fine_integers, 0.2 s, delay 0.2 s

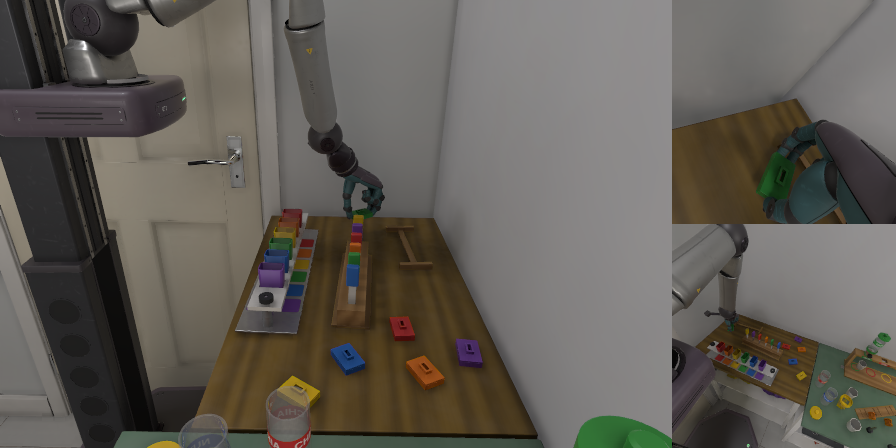R 547 145 72, -1 1 -100, 88 48 0, 48, tips 15 15 124, 23 78 125, 6 77 125, -10 41 59, -21 40 53. Camera 438 -843 493, 4 91 -42, 100 -4 1
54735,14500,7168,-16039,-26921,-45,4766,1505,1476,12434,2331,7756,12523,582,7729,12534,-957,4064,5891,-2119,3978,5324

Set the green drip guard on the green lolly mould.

47389,6403,13699,-22259,-22099,27,3272,1650,3827,11979,2241,6554,12331,549,6436,12219,-1007,4196,5626,-2112,4056,5208
